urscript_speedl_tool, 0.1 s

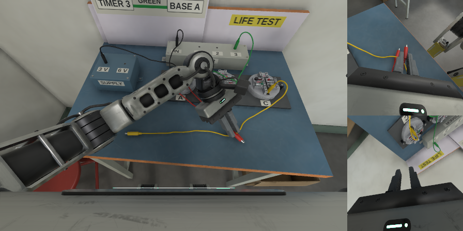R 420 253 245, 0 67 75, -89 -35 31, 22. L 168 396 177, 53 68 -51, -76 12 -63, 10. Base. Head 0 60. Camera 451, 0 87 50, 100 0 0

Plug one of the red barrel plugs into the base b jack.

speedl(in_tool([0.000, 0.000, 0.000, 0.00, 0.00, 0.00]), a=5) # right
rq_move(204) # right
speedl(in_tool([-0.044, -0.088, -0.122, 0.53, -0.84, 1.16]), a=5) # left
rq_move(254) # left
set_base([0.000, 0.000, 0.00])
set_head([0.00, 0.00])
